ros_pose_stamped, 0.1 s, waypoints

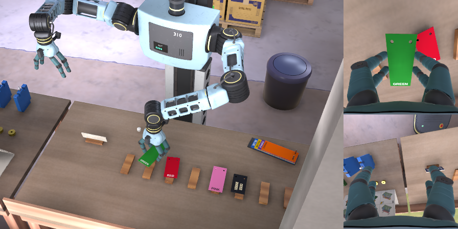R 388 -414 265, 0 0 -100, 0 100 0, 112, tips 19 -66 131, 19 66 131, -19 66 131, -19 -66 131. L 483 86 71, 1 0 -100, 22 98 0, 51, tips 19 34 131, 19 -33 131, -19 -33 131, -19 34 131. Base. Camera 1420 551 1352, -64 -27 -72, -39 92 0
right_pose: {position: {x: 0.3882, y: -0.4140, z: 0.2650}, orientation: {x: 0.000, y: -1.000, z: -0.002, w: 0.001}}
right_gripper: {position: 0.1117}
right_thumb: {thumb_x: 0.0186, thumb_y: -0.0658, thumb_z: 0.1312}
right_index: {index_x: 0.0186, index_y: 0.0657, index_z: 0.1312}
right_middle: {middle_x: -0.0186, middle_y: 0.0657, middle_z: 0.1312}
right_ring: {ring_x: -0.0186, ring_y: -0.0657, ring_z: 0.1312}
left_pose: {position: {x: 0.4831, y: 0.0861, z: 0.0711}, orientation: {x: 0.110, y: 0.994, z: -0.002, w: 0.005}}
left_gripper: {position: 0.0510}
left_thumb: {thumb_x: 0.0186, thumb_y: 0.0340, thumb_z: 0.1313}
left_index: {index_x: 0.0186, index_y: -0.0332, index_z: 0.1307}
left_middle: {middle_x: -0.0186, middle_y: -0.0334, middle_z: 0.1307}
left_ring: {ring_x: -0.0186, ring_y: 0.0336, ring_z: 0.1309}
base: {forward: 0.0000, left: 0.0000, turn_left: 0.000}

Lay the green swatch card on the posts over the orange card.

right_pose: {position: {x: 0.3884, y: -0.4137, z: 0.2647}, orientation: {x: 0.000, y: -1.000, z: 0.000, w: 0.000}}
left_pose: {position: {x: 0.4271, y: 0.1927, z: 0.0711}, orientation: {x: 0.275, y: 0.961, z: -0.002, w: 0.001}}
left_gripper: {position: 0.0478}
left_thumb: {thumb_x: 0.0186, thumb_y: 0.0326, thumb_z: 0.1312}
left_index: {index_x: 0.0186, index_y: -0.0309, index_z: 0.1304}
left_middle: {middle_x: -0.0186, middle_y: -0.0320, middle_z: 0.1314}
left_ring: {ring_x: -0.0186, ring_y: 0.0312, ring_z: 0.1303}
base: {forward: 0.0000, left: -0.0006, turn_left: -0.001}
